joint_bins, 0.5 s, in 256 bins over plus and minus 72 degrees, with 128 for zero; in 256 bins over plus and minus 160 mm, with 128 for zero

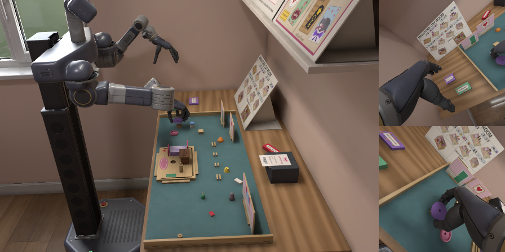R joints -4 81 -105 93 41 -75 94, 422 119 859, 0 0 -100, 97 25 0, 49, tips 15 14 124, 23 78 125, 7 77 125, -10 40 59, -21 41 54. L joints 91 76 -48 119 83 -99 19, 367 368 1090, 0 0 -100, -100 0 0, 96, tips 15 12 123, 21 -106 124, 4 -106 125, -13 -107 122, -28 -104 102. Torso joints 560. Base. Camera 479 -1437 1697, 0 87 -49, 100 -2 -4

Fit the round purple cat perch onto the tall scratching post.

128 129 129 129 129 127 127 89 128 128 128 128 128 128 128 128 128 128 129 126 127 129 126 128 128 128 128 128 128 128 255 128 128 128 128 128 128 128 128 128 128 128 128 128 128 128 128 128 128 128
